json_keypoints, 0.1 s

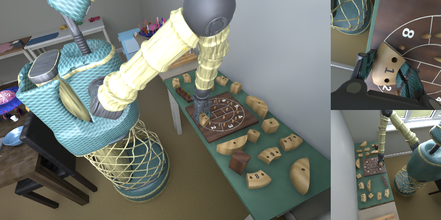R 524 -231 38, 0 0 -100, 100 0 0, 60. Base. Camera 198 -810 803, 13 69 -71, 93 -33 -15
{"arm": {"points": [524.0, -231.0, 158.4, 484.1, -230.7, 38.4, 564.1, -231.0, 38.4]}, "base": [0.0, 0.0, 0.000]}

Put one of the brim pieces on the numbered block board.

{"arm": {"points": [524.7, -230.1, 157.1, 476.1, -230.1, 37.2, 573.2, -230.3, 37.1]}}
